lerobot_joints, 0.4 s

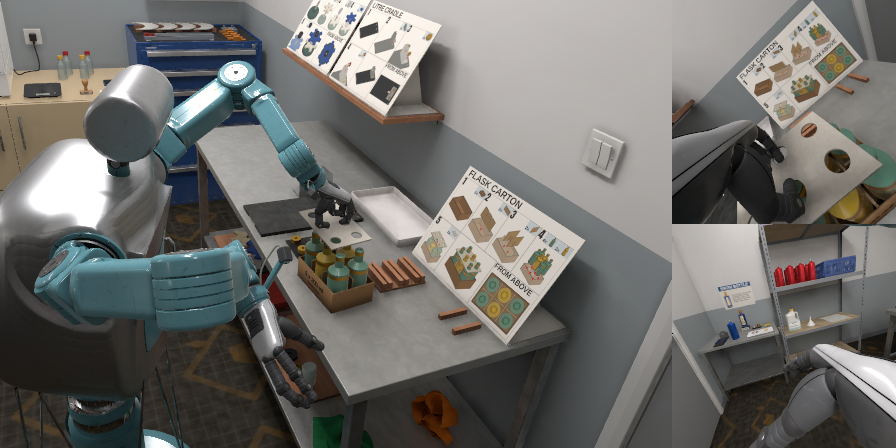R joints 138 41 -129 144 65 -113 -147, 456 -308 221, 77 -15 -61, -19 -98 0, 96, tips 15 -12 123, 21 106 124, 4 106 125. L joints -41 137 50 118 70 -71 102, 535 242 169, 0 0 -100, -90 -43 0, 16, tips 17 -25 107, 17 -67 108, 6 -44 63. Torso joints 232. Base. Camera 387 -973 872, 11 86 -49, 99 -8 8
{"right_j1.pos": 138.2, "right_j2.pos": 40.6, "right_j3.pos": -129.4, "right_j4.pos": 143.8, "right_j5.pos": 65.2, "right_j6.pos": -113.2, "right_j7.pos": -147.1, "right_grip.pos": 100, "right_thumb_x.pos": 15.0, "right_thumb_y.pos": -12.0, "right_thumb_z.pos": 123.1, "right_index_x.pos": 21.2, "right_index_y.pos": 105.6, "right_index_z.pos": 124.3, "right_middle_x.pos": 4.0, "right_middle_y.pos": 106.3, "right_middle_z.pos": 125.3, "left_j1.pos": -41.4, "left_j2.pos": 137.3, "left_j3.pos": 50.4, "left_j4.pos": 118.2, "left_j5.pos": 69.6, "left_j6.pos": -71.1, "left_j7.pos": 102.1, "left_grip.pos": 17, "left_thumb_x.pos": 17.0, "left_thumb_y.pos": -24.7, "left_thumb_z.pos": 107.1, "left_index_x.pos": 17.2, "left_index_y.pos": -67.1, "left_index_z.pos": 107.7, "left_middle_x.pos": 6.1, "left_middle_y.pos": -44.2, "left_middle_z.pos": 63.4, "t1.pos": 232.4, "forward.pos": 0.0, "left.pos": 0.0, "turn_left.pos": 0.0}

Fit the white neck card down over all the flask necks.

{"right_j1.pos": 138.2, "right_j2.pos": 40.6, "right_j3.pos": -129.4, "right_j4.pos": 143.8, "right_j5.pos": 65.2, "right_j6.pos": -113.2, "right_j7.pos": -147.0, "right_grip.pos": 100, "right_thumb_x.pos": 15.0, "right_thumb_y.pos": -12.0, "right_thumb_z.pos": 123.1, "right_index_x.pos": 21.2, "right_index_y.pos": 105.6, "right_index_z.pos": 124.3, "right_middle_x.pos": 4.0, "right_middle_y.pos": 106.3, "right_middle_z.pos": 125.3, "left_j1.pos": -43.7, "left_j2.pos": 137.7, "left_j3.pos": 49.1, "left_j4.pos": 118.9, "left_j5.pos": 66.4, "left_j6.pos": -70.1, "left_j7.pos": 105.1, "left_grip.pos": 1, "left_thumb_x.pos": 17.0, "left_thumb_y.pos": -30.8, "left_thumb_z.pos": 104.6, "left_index_x.pos": 18.5, "left_index_y.pos": -59.3, "left_index_z.pos": 104.7, "left_middle_x.pos": 6.1, "left_middle_y.pos": -44.3, "left_middle_z.pos": 63.3, "t1.pos": 232.4, "forward.pos": 0.0, "left.pos": 0.0, "turn_left.pos": 0.0}
